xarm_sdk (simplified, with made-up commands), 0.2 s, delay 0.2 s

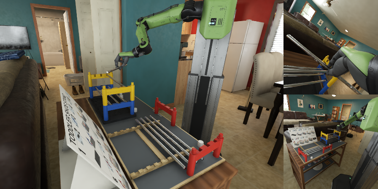R 314 -562 268, 9 -43 -90, 26 -86 44, 7, tips 15 35 126, 20 58 127, 5 56 125, -10 40 66. Base. Camera 1196 -43 441, -87 -34 -34, -37 93 3
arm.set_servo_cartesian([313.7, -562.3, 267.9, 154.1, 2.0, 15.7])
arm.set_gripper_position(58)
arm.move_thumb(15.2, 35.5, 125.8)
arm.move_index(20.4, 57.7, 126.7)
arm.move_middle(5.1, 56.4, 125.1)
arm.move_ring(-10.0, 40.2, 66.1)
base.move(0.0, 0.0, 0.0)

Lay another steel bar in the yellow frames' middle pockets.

arm.set_servo_cartesian([359.7, -570.8, 254.9, 158.1, 6.2, 31.5])
arm.set_gripper_position(0)
arm.move_thumb(15.5, 51.2, 120.8)
arm.move_index(20.1, 49.3, 123.9)
arm.move_middle(4.6, 48.9, 121.8)
arm.move_ring(-10.0, 40.2, 66.9)
